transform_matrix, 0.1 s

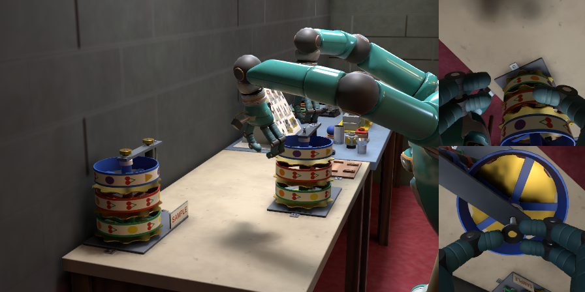R 452 127 250, 1 1 -100, -64 77 0, 15, tips 0 -17 129, 12 15 130, -12 15 130. L 506 329 204, -14 -22 -96, 84 -55 0, 41, tips 0 29 130, 12 -28 131, -12 -28 131. Base. Camera 82 1750 597, 35 -90 -24, -93 -36 -1
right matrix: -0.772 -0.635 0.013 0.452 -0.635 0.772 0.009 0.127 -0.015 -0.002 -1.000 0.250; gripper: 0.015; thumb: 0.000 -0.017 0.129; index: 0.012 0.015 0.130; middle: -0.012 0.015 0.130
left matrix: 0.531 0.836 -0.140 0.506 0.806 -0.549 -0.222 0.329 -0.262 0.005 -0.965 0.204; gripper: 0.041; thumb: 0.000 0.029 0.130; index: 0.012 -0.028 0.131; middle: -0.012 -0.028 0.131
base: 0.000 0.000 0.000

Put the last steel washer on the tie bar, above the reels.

right matrix: -0.772 -0.635 0.014 0.452 -0.635 0.772 0.020 0.127 -0.024 0.007 -1.000 0.244; gripper: 0.000; thumb: 0.000 -0.015 0.128; index: 0.012 0.012 0.129; middle: -0.012 0.012 0.129
left thumb: 0.000 0.030 0.130; index: 0.012 -0.029 0.131; middle: -0.012 -0.029 0.131
